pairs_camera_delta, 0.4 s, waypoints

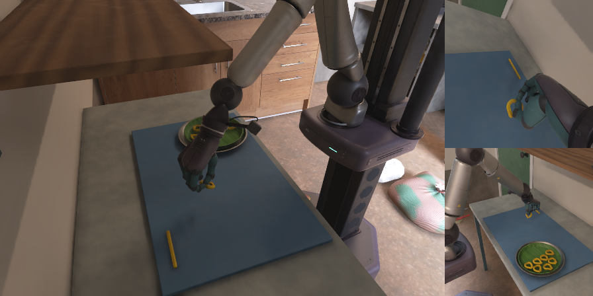R -50 99 731, 0 80 59, -63 46 -62, 0, tips 18 37 107, 20 51 108, 7 44 69, -10 41 62, -21 40 56. Base. Camera 586, -1 -81 -59

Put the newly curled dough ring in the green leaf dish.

position x=+9 y=-69 z=+92 rotation rx=-0.4 ry=-22.8 rz=-16.7 thumb thumb_x=+0 thumb_y=+3 thumb_z=-1 index index_x=+0 index_y=-2 index_z=-2 middle middle_x=+0 middle_y=+0 middle_z=+1 ring ring_x=+0 ring_y=+0 ring_z=+0 little little_x=+1 little_y=-1 little_z=+0 | base forward=+0 left=+0 turn_left=+0.0
